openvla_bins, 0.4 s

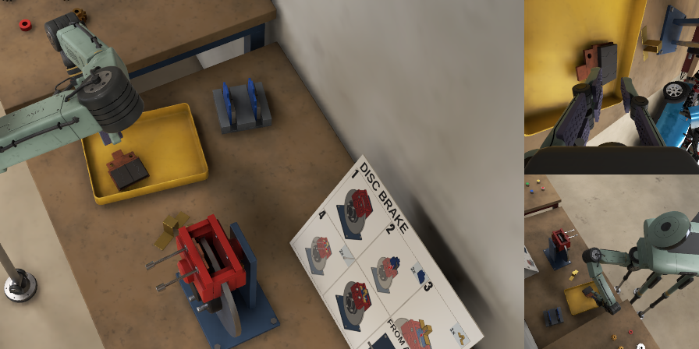R -332 -88 1939, 36 89 28, 37 14 -92, 24. Base. Camera 1722, 2 -51 -86

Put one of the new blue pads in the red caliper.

150 103 121 149 103 107 43 128 128 128
